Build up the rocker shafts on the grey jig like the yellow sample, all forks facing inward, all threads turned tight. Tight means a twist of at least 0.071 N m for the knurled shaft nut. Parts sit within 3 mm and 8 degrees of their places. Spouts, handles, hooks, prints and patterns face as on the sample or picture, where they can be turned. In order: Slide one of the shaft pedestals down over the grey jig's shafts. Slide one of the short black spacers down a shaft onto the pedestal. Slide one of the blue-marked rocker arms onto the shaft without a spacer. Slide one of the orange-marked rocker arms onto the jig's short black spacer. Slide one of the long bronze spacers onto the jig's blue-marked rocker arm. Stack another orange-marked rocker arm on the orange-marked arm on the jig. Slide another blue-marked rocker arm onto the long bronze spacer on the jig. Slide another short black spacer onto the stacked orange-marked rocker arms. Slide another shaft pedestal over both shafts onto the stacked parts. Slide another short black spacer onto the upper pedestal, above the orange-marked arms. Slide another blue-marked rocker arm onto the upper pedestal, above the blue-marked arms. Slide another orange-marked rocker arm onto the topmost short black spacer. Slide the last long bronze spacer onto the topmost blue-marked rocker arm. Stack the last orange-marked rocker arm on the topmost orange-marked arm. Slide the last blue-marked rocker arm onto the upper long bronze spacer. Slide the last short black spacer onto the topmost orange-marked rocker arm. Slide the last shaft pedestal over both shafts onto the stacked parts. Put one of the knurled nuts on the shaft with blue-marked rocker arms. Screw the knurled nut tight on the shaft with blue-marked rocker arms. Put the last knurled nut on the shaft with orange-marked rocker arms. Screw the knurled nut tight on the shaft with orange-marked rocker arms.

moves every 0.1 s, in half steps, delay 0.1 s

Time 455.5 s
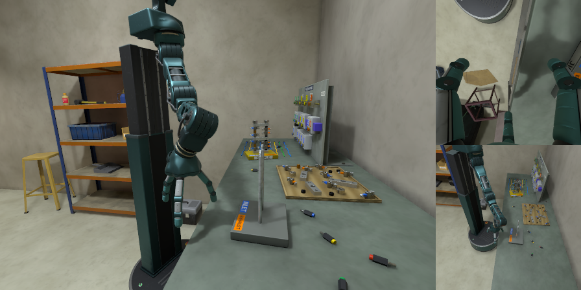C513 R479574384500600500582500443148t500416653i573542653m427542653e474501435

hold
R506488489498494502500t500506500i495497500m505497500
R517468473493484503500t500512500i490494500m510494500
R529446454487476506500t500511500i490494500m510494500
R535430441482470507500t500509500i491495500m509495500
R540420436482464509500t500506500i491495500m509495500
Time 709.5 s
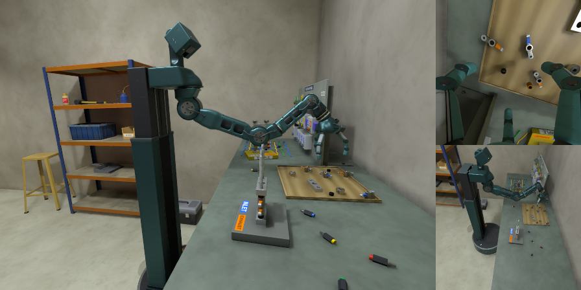C513 R627564474505600500407505537125t500430653i562536652m438536652e551544487

R527572521499500508500t500504500i489494500m510494500
R520594524t500505500i489494500m510494500
R508582512t500507500i489494500m511494500
R500548500t500508500i489494500m510494500
R498518498t500509500i490494497m510494498
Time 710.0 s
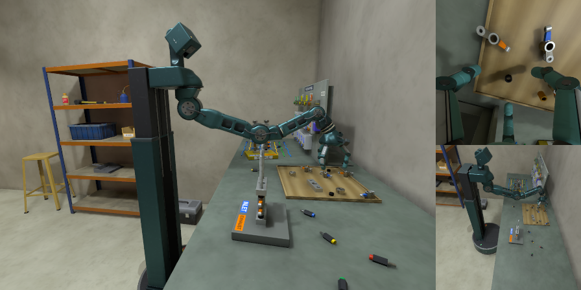C513 R631581477499600500407500537095t500439653i545526652m454526652e552542488

Rt500509500i490494492m510494493
Rt500509500i490494488m510494489
Rt500509500i489494488m511494487
Rt500512494i490494492m510494491
Rt500512490i491495496m510494495
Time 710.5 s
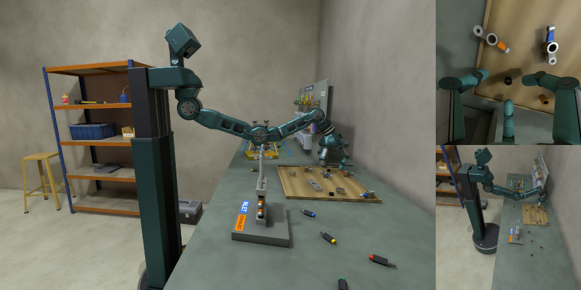C513 R631581477500600500407500537059t500453652i528516639m471517640e551543488

Rt500511487i492495498m508495498
Rt500511489
Rt500510494
Rt500508497
Rt500506499
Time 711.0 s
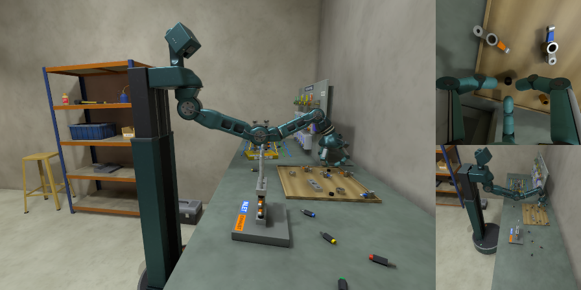C513 R631581477500600500407500537032t500472637i519511636m480511636e551543488

Rt500505500
Rt500503499i499499499m501499499
R500506500t500501500i500500501m501500500
R500512500t500501499i497498499m503498499
R500520500502502500500t500504498i494496497m506496497
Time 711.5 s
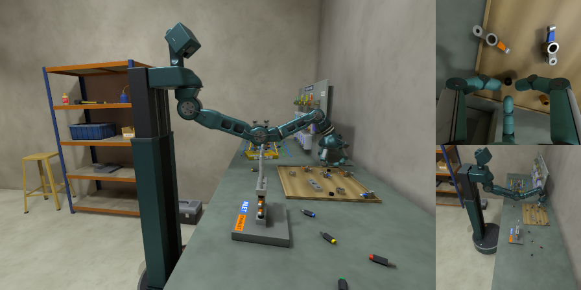C513 R631582477500600500407500537027t500477636i519511636m481511636e551544488

R500524500t500501500i501500500m500500501
R500524500m498501501
R500518500
R500510500t500499501
hold
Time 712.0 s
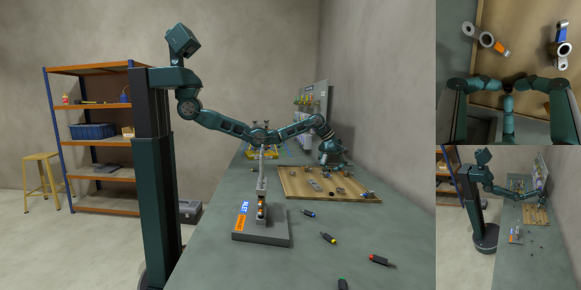C513 R631588477500600500407500538026t500479636i518511636m482510636e551546488

hold
Rt500502500i499499500m501499500
Rt500505500i496498500m504498500
Rt500505500
Rt500504500i496498500m504498500
Rt500504500i496498500m504498500
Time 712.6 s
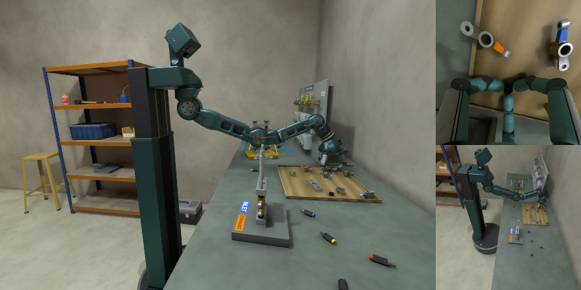C513 R631588477500600500407500538019t500483636i516509636m485509636e550546488

Rt500504500i496498500m504498500
Rt500504500i496498500m504498500
Rt500500499i499499499m501499499
Rt500500498i498499497m502499497
hold
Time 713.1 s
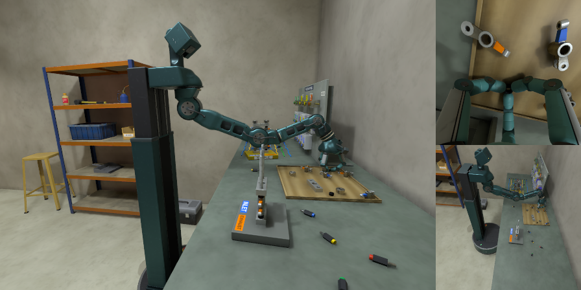C513 R631588477500600500407500538013t500486637i513507637m488507637e550546488

Ri498499499m502499499
hold
hold
hold
hold
